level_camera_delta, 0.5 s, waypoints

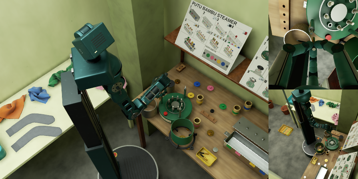R 17 1444 1051, 0 100 1, 42 1 -91, 3, tips 0 -9 151, 9 5 151, -9 5 151. Base. Camera 1648, -8 79 61, 99 11 0

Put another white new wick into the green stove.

R567548482499488501497t500512493i485491490m515491490 B500500500
